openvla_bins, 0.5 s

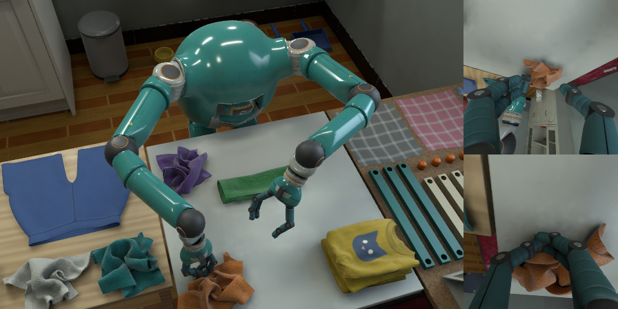R -90 334 1251, 5 70 71, 87 -38 32, 0, tips 0 -5 143, 12 1 143, -12 9 145. L 93 189 1201, -45 81 39, 69 58 -42, 60, tips 0 39 145, 12 -38 147, -12 -38 147. Base. Camera 1993, 2 -61 -79

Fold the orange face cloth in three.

120 105 112 127 135 141 0 128 122 131 128 133 130 128 132 130 128 128 128 128 128 128 122 128 128 128 128 128 128 128 128 128 128 128 128
